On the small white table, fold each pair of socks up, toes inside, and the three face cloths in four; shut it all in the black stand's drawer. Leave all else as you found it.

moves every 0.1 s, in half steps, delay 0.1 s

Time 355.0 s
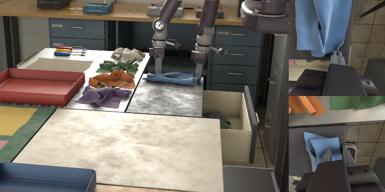C520 R518660768497598482502518598037e560549786 L565662757491600502529501596004e587538743

R503504490496500499494
R503504488
R503502488501500498492
R505502491506500500500
R504502493515500500491
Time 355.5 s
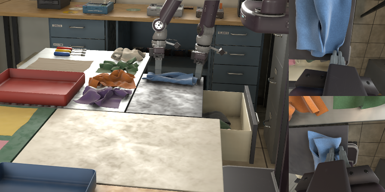C520 R518660766498598480502520598018e560549786 L565662757491600502529501596004e587538743

R503502490517500499491
R503504490517500499495
R504504495515500500500
R502504499
R502504499504500499500
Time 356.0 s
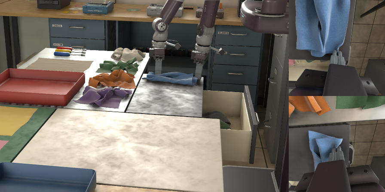C520 R518660764497600493502507600004e562549780 L565662757491600502529501596004e586538743

hold
hold
hold
R504494501 L501492498501500498500
R504484501 L501482496499498498500
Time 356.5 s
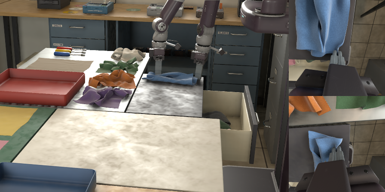C520 R518660764498600494502506600004e562549780 L565662757491600502529501596003e586538743

R504478501502502499500 L501474496
R504472501502504499500 L501472496500498500500
R502468501502504501500 L500470494501498498500
R501468502502506501500 L500468494
R499468502502508499500 L498468491499502498500
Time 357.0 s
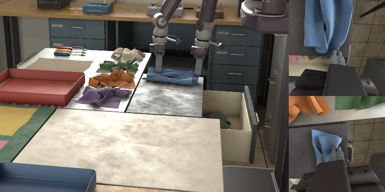C520 R518653764498600495504505600004e562544780 L565655755493600502527501596003e585531743

R501466502504510499500 L495466488499504498500
R501462504504512499500 L494462484499506498500
R499460504502516499500 L495460482499508498500
R499460504502520499500 L494458479499512498500
R499460504504522499500 L492458479499514498500
